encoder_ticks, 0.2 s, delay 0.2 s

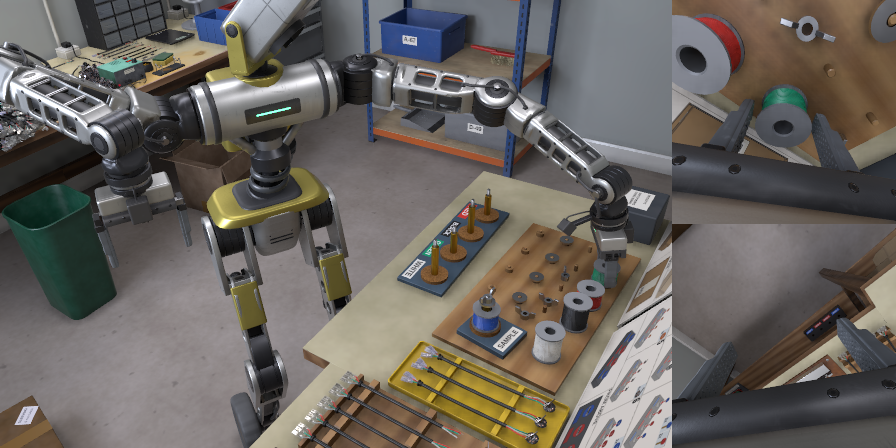R joints -13 127 21 117 -55 78 -145, 352 -305 291, 0 0 -100, 0 100 0, 110. L joints 83 51 -113 39 -76 63 -135, 522 553 37, 8 12 -99, -84 54 0, 64. Torso joints 418. Base. Camera 1229 -304 868, -77 29 -56, 39 92 -7
1899,3495,2291,3384,1417,2935,400,110,2995,2630,763,2496,1182,2768,517,64,418,0,0,2048

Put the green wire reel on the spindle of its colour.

1898,3495,2291,3384,1417,2935,400,110,2994,2631,763,2498,1182,2766,518,24,418,0,0,2048
